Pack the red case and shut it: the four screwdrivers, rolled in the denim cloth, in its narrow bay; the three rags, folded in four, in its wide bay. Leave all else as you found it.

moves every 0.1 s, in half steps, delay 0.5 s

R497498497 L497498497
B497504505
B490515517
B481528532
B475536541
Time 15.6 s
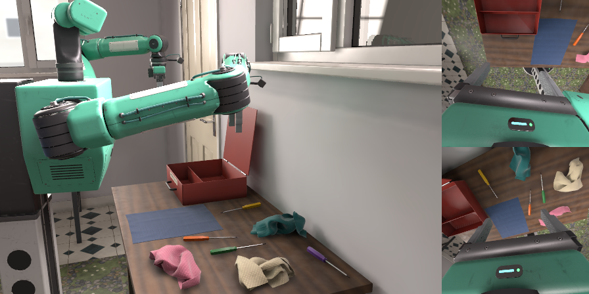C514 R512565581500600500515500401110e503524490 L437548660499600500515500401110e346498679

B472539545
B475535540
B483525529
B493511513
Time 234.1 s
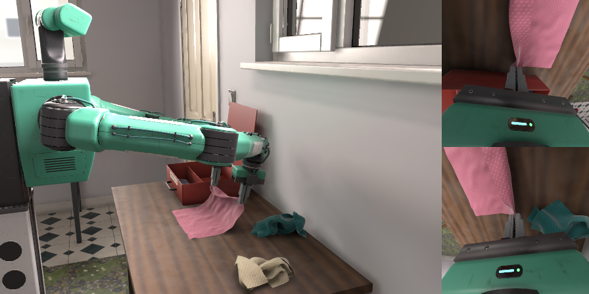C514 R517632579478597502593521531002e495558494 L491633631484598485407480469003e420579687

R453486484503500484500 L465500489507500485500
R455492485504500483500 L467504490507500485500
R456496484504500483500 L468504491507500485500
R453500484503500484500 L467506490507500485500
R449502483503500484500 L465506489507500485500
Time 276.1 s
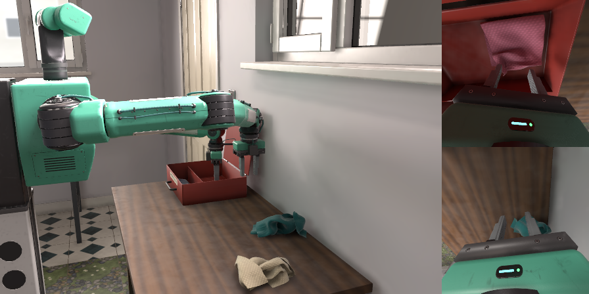C514 R526615603500600501595500532042e495540517 L494640670500600499506499400059e404578699

R510504479 L493516496500496500500
R508504481e501502498 L493512496
R509504484 L491510495
R507504485 L491508495
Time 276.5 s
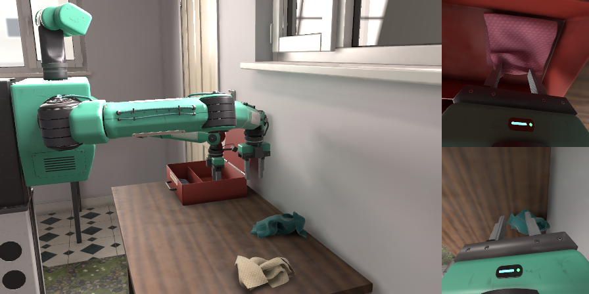C514 R531616598500600500595500532042e495541513 L494646670500600500526500404059e404582697

R504504485 L490506497
R502502491 L493502496
hold
hold
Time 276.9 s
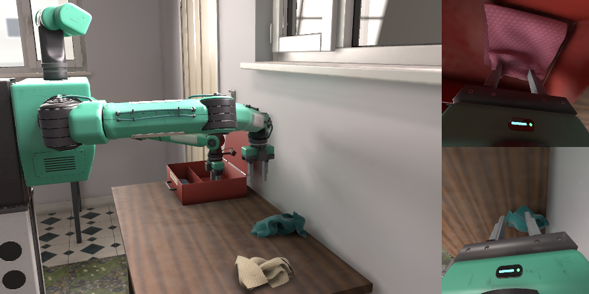C514 R533618593500600500595500532042e496541511 L493650669500600500532500405059e404584697

hold
hold
L498498499
L499500502
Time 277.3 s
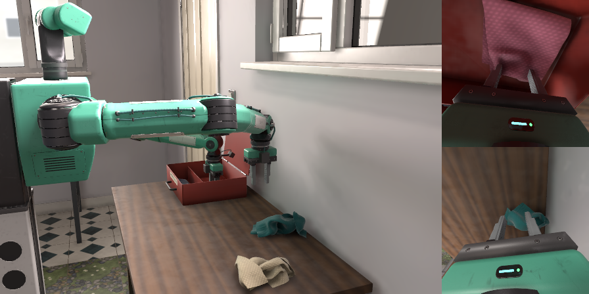C514 R535619591500600500595500532042e496542509 L491652669500600500532500405059e402585697

hold
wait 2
R500502497500512500500 L500486500
R500504497500524500500 L501472498
R500506497500528500500 L501464498e509482505
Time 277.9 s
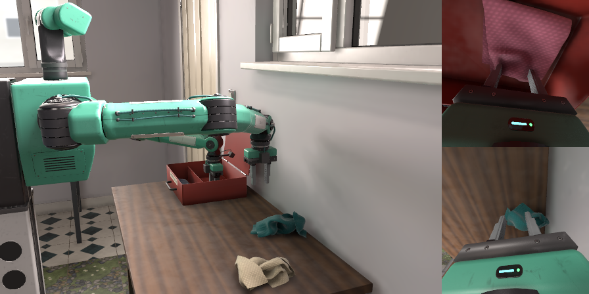C514 R535619591500600500595500532042e496542509 L491652669500600500532500405059e402585697

R500506494500528500500 L500458497500500500497
R500506494500530500500e499502507 L498450496498508499500
R501506496500530500500 L495442496497516497500
R501506496501532498500 L491432495494522498500
R500508494501532498500 L488428492494524498494
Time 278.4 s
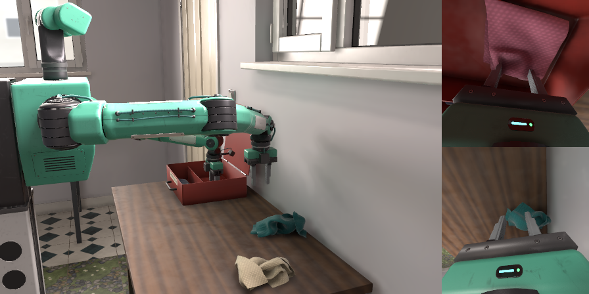C514 R535619591500600500597500524042e496542509 L491650669500600500532500405059e402584698

R502508494500532500500 L486430491494524498500
R502508494500534500500 L484440491493524496500
R501508496500536500500 L483450486489526491500
R501508493500536500500e501504508 L480458483486526486497
